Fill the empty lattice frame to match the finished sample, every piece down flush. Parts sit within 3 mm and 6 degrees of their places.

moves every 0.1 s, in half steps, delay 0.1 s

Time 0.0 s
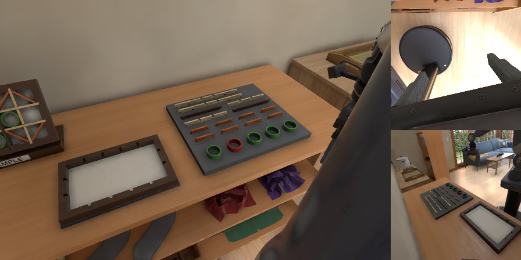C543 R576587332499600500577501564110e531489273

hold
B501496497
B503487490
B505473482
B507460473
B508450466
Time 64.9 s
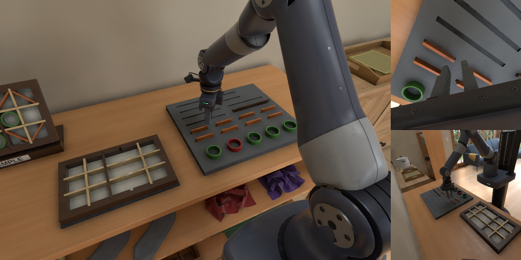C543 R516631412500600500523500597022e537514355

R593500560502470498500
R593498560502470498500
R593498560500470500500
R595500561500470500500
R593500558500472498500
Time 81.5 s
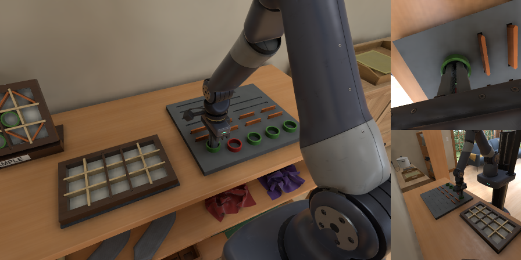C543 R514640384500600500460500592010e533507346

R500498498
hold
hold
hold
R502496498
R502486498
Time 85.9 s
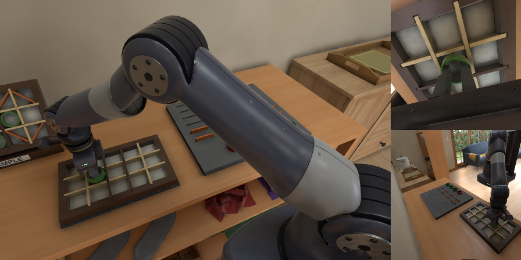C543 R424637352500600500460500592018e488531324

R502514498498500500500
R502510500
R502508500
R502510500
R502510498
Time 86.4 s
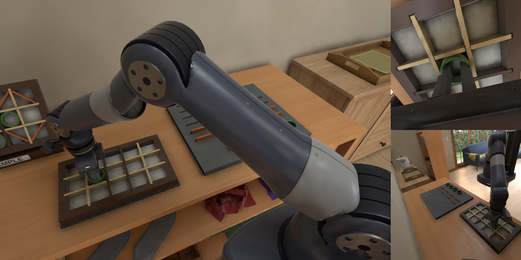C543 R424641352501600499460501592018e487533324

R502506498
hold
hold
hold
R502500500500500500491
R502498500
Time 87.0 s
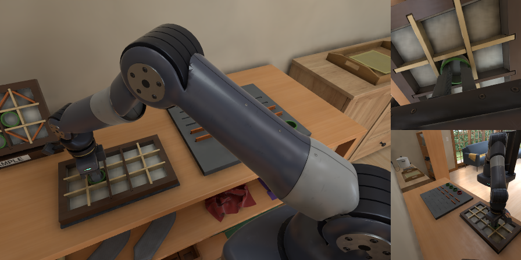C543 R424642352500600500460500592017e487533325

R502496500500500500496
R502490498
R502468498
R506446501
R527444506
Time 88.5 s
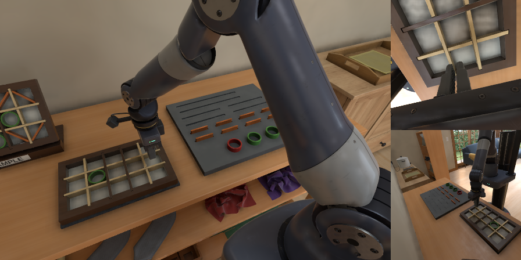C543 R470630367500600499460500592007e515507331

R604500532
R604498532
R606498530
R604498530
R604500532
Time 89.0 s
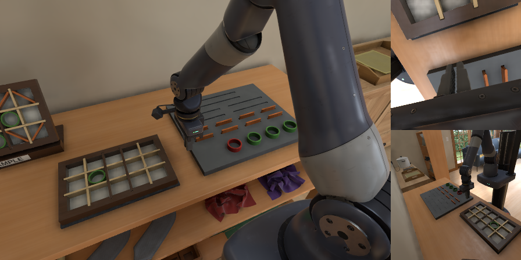C543 R496630375500600499460500592007e527503335

R602500531
R602500531
R604498532
R604498530
R604500530
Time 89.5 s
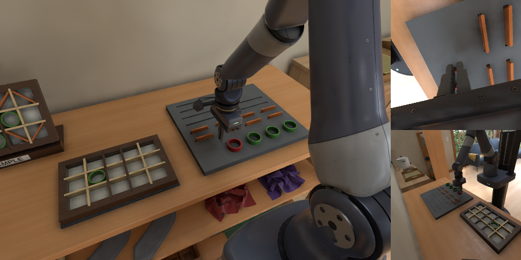C543 R526630384499600499460500592007e544500341

R600502531
R586506526
R567508519
R542510512
R523512507
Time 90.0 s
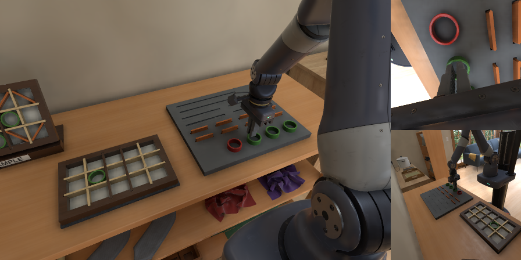C543 R547631391499600499460500592007e554502345

R508508502
R502502500
hold
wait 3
R498500498
hold
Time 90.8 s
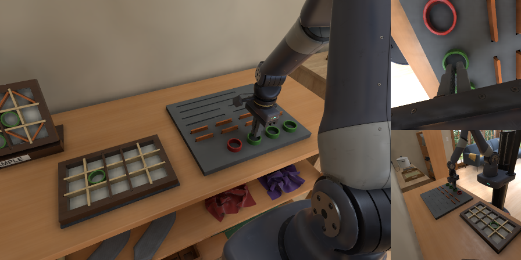C543 R550633392500600500460500592007e555503346

hold
hold
R500518498
R500536498
R500534498
R500518500
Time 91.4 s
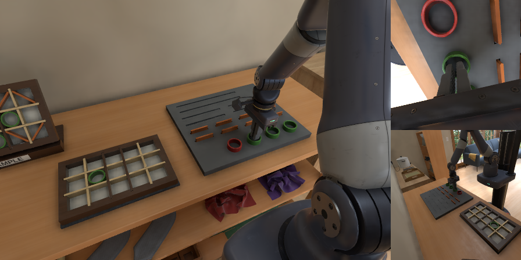C543 R550637392500600500460500592007e555505349

hold
R500500498
hold
hold
R500500500500500500518
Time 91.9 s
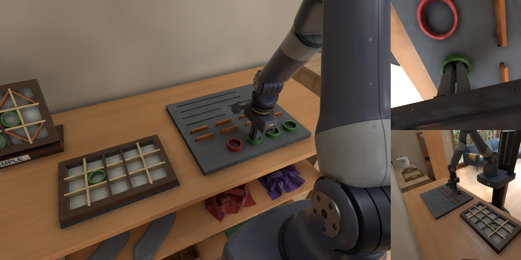C543 R550639392500600500460500592007e554506351

hold
hold
R500498498
hold
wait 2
R500498498
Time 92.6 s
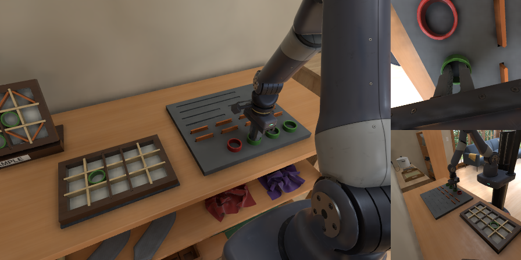C543 R550639392500600500460500592017e554506351

R500486498
R498470500
R486454497
R467448492
R439456488
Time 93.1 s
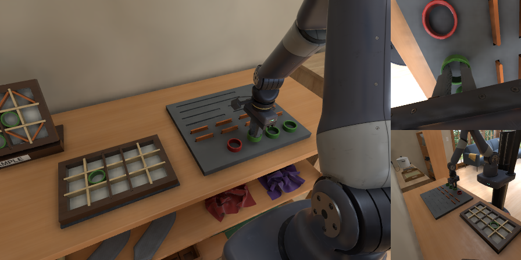C543 R549634391500600500460500592018e554503347

R415472485
R402486482
R400496481
R401498484
R401500484
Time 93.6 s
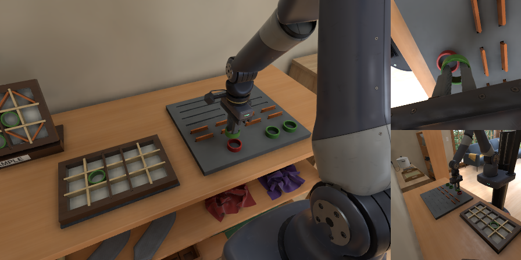C543 R524627387500600500460500592018e541501340

R398500481
R400498481
R401498484
R400500481
R402498482
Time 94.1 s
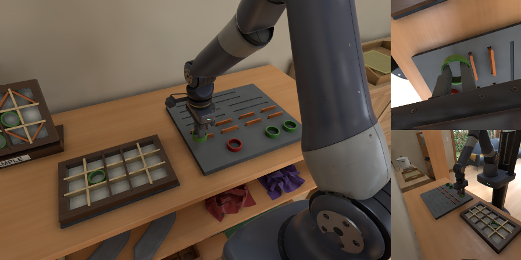C543 R496627382501600500460501592018e526504337

R404498482
R401498484
R401498484
R402498482
R404500482
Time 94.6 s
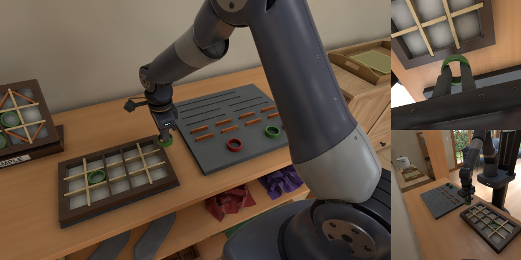C543 R468627378501600500460501592018e512511335

R404498482
R402498482
R404504482
R407514483
R425526487
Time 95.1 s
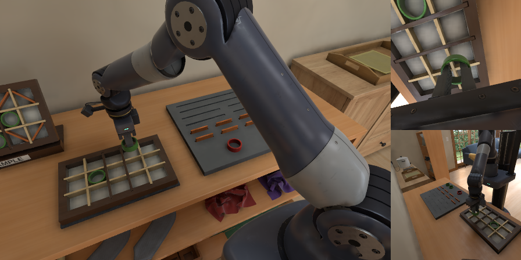C543 R444627373501600500460501592018e501520333

R451534491
R474530496
R492522498
R500510500
hold
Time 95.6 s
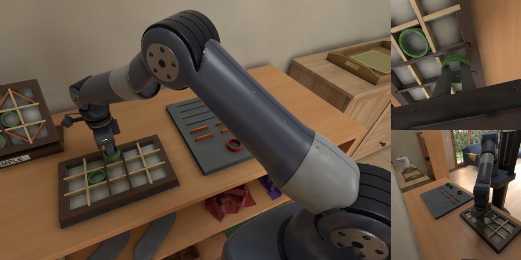C543 R431635371501600500460501592018e493531334

hold
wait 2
R504498499
R506498499
hold
hold
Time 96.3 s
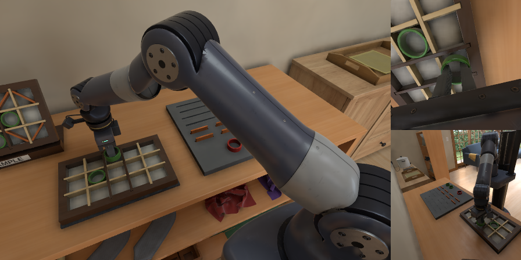C543 R432636371500600500460501592018e493531334

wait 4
R500500498
R500504498
R500508498
R500510500
R502510500
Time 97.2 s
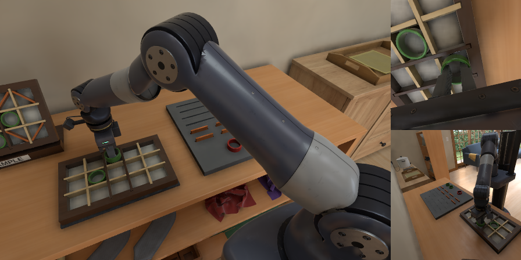C543 R431637371500600500460501592018e492532334

R502508498
R502508498
R502510498
R502510500
R502510498
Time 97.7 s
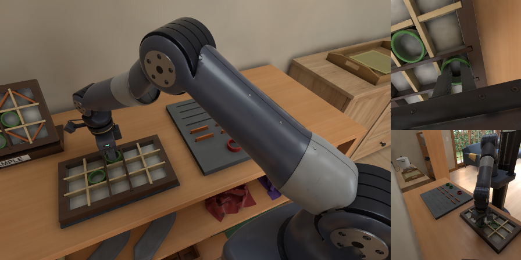C543 R431640371500600500460501592018e491534334

R502510498
R502506498
hold
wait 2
R502500500500500500490
hold
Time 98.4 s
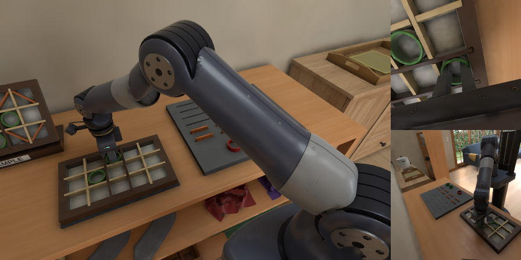C543 R431642371500600500460501592018e491535335

R502498498
R502490498
R502468498
R506446499
R528444502
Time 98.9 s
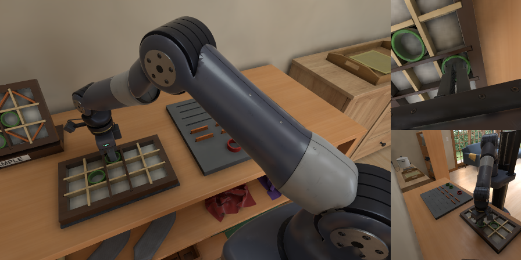C543 R431638371500600500460501592006e492534334

R554456506
R584472511
R604486511
R612494513
R614498514
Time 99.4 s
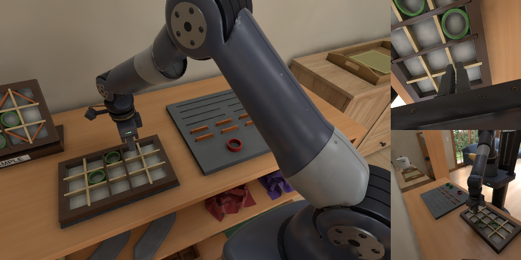C543 R451630374500600500460500592006e503519334

R614498514
R614498512
R614498514
R614500514
R614500514
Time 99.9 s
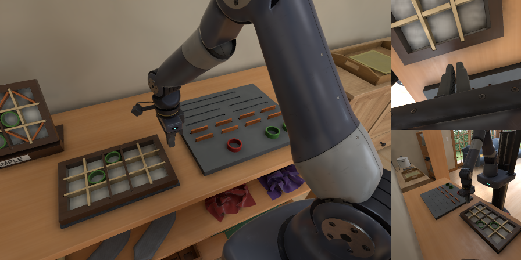C543 R485630378500600499460500592006e521507337

R612498513
R614498514
R612500513
R614500514
R610500513
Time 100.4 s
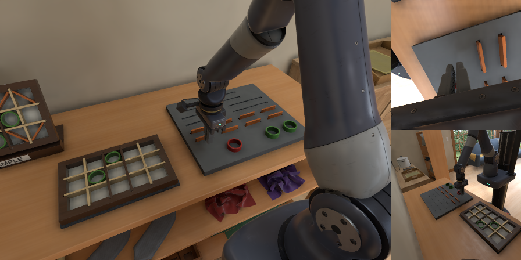C543 R512630381500600499460500592006e534502339

R592504511502500498500
R570510508
R544512504
R524512501
R510508500
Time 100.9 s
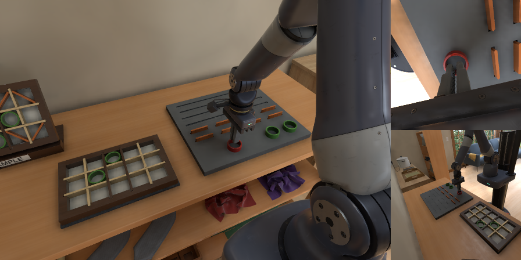C543 R532632384500600500460500592006e545501342

hold
hold
R500498500
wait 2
R500500500
R498500500
hold
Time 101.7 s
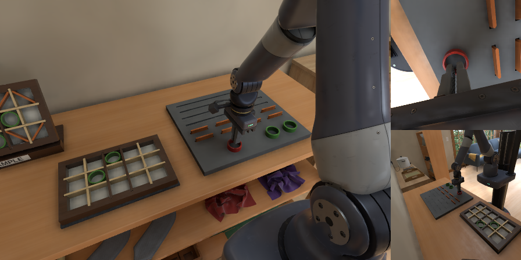C543 R532633384500600500460500592006e545501342

hold
hold
R502520498
R502538498500500502500
R502534500
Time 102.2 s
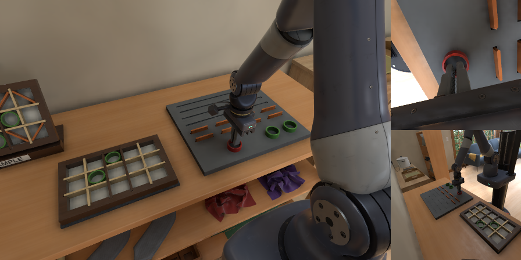C543 R532637384500600500460500592006e544504345

R500518500
hold
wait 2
R502500498500500500519
hold
hold
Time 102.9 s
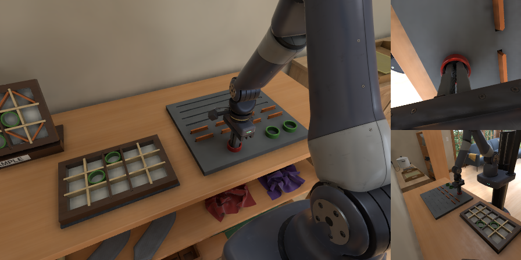C543 R532639384499600500460500592007e543505347

R500498500
hold
hold
hold
R500498498
R500486498
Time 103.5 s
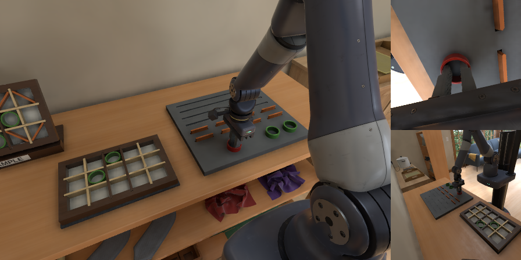C543 R532639384499600500460500592018e543505347

R498470498
R487454495
R469448491
R440456482
R415470477
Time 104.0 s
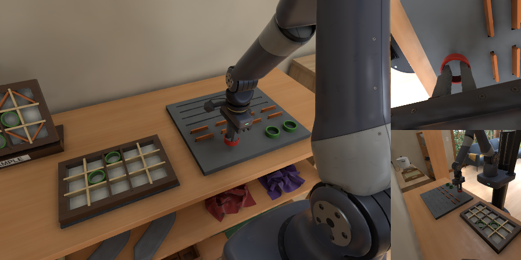C543 R527630383499600500461500592018e544500340

R403486474
R402496472
R402500472
R404498472
R404498472
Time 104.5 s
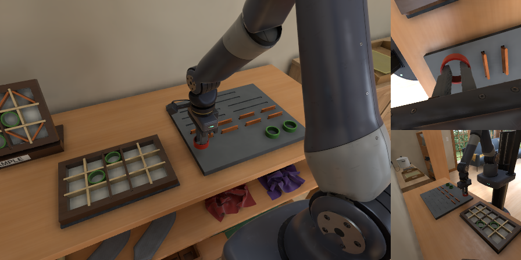C543 R500627375500600500460500592018e532500334

R404500472
R404500472
R403498474
R403498474
R404498472
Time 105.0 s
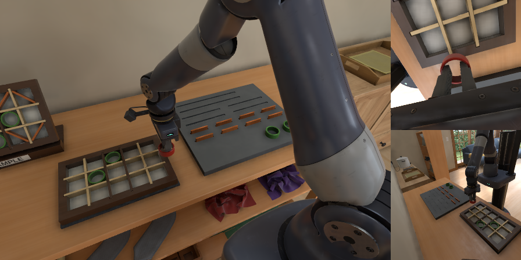C543 R474627368500600500460500592018e518505330

R404500472
R404500472
R403504474
R409512475
R427526479
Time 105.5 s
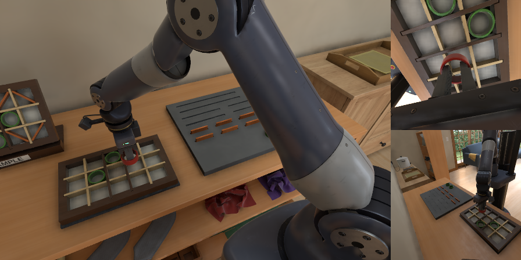C543 R447628360500600500460500592018e504513327

R452534485
R475532492
R493522496
R500510500
R502502500498500500500
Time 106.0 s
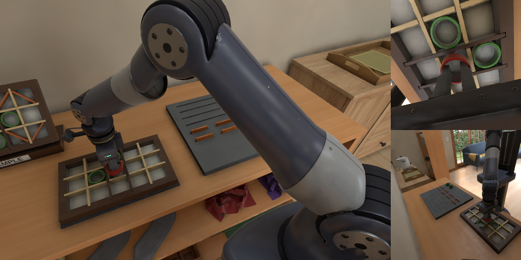C543 R437636358500600500460500592018e495523327

hold
hold
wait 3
R504496499
hold
hold
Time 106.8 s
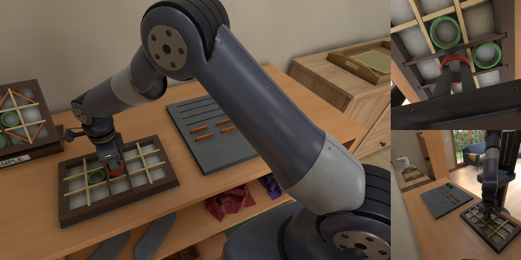C543 R437636358500600499460501592018e495523327

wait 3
R502500498
R502502498
R504506501
R504508501
R502510500
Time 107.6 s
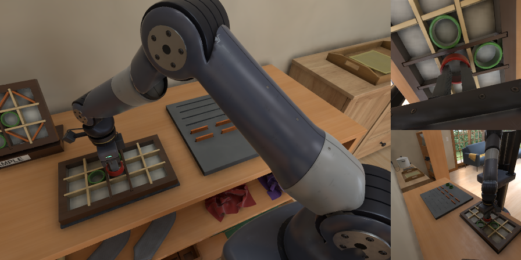C543 R438637358500600499460501592018e495524327

R502510498
R502510498
R502510498
R502510500
R502508500
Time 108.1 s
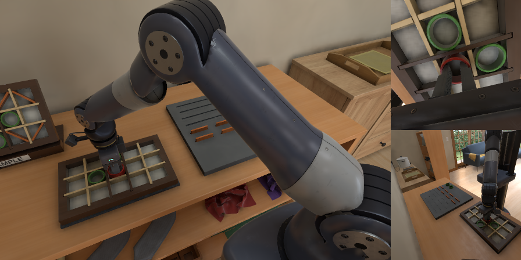C543 R438640358501600499460501592018e494525328

R502508500
R502508498
R502506498
hold
hold
hold
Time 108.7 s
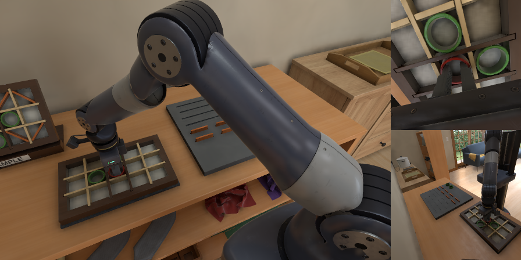C543 R438642358500600499460501592018e493526328

R502500498500500500491
hold
R502498498
R502492500
R502468500
R506446501
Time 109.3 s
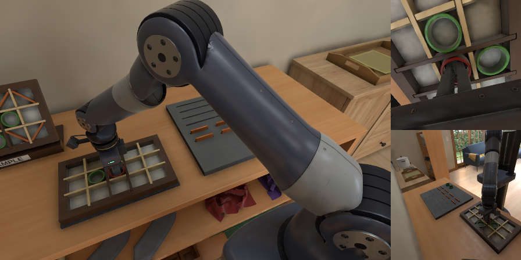C543 R438641358500600499460501592008e494525328

R527446506
R554458514500500500503
R581474524500500500503
R600486531500500500497
R606494532
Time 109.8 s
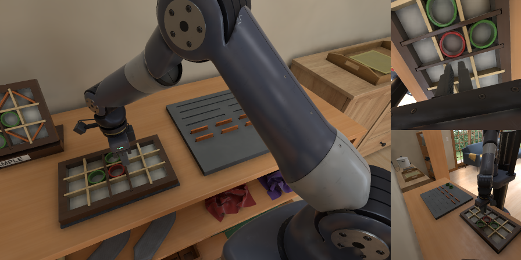C543 R448630361500600500460501592011e502516328

R607498533
R609500533
R609498533
R609498533
R607500533
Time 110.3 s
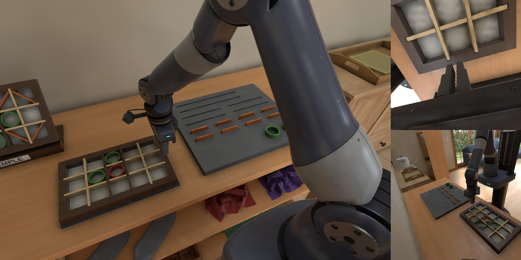C543 R477630370500600499460500592007e517507333

R607500533
R609498533
R609498533
R607498533
R607498533
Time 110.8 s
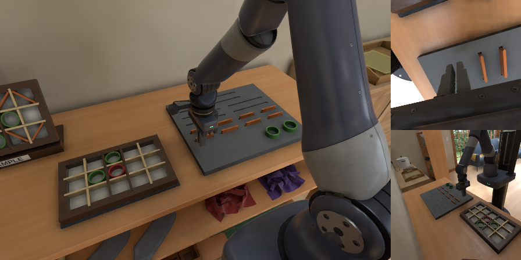C543 R506630380499600499460500592007e532502338

R607500533
R607500535502500498500
R607498535
R606498532
R607500533
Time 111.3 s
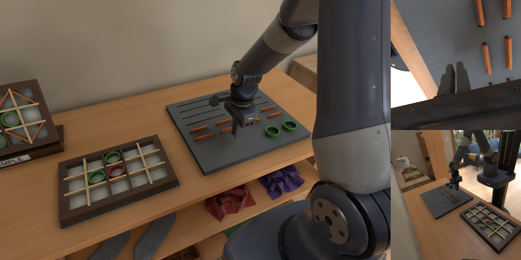C543 R535630389499600500460500592007e547501343

R607500533
R604502532
R586506526
R567508521
R542510514
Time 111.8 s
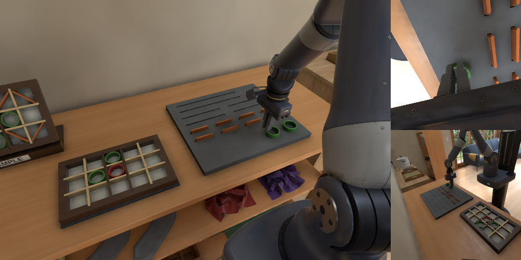C543 R563631398499600500460500592007e562503348

R521512505
R508508502
hold
hold
hold
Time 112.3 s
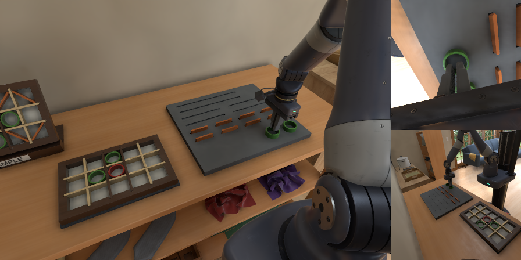C543 R569633400500600500460500592007e565505350

hold
hold
R498500498
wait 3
R500518500
R498536500
R498532502
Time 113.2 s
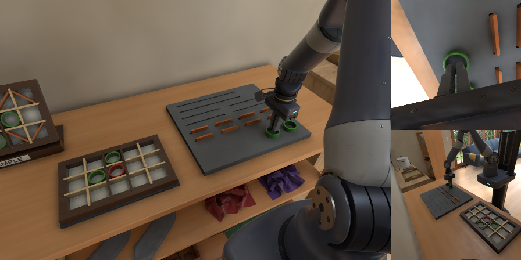C543 R568635400500600500460500592007e565506351

R500518500
hold
R500502498
hold
hold
R500498498500500500518
